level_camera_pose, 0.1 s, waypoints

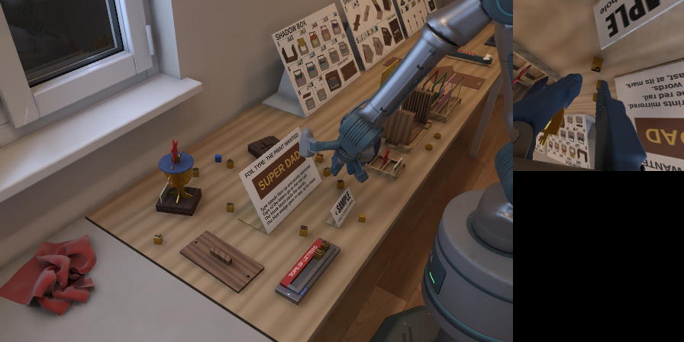R 211 726 972, -6 84 55, -99 0 -11, 28. Base. Camera 785, -1 60 80, 100 1 0
R553681493494584555401500489028 B500500500

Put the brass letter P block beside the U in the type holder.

R553682493 B501500500
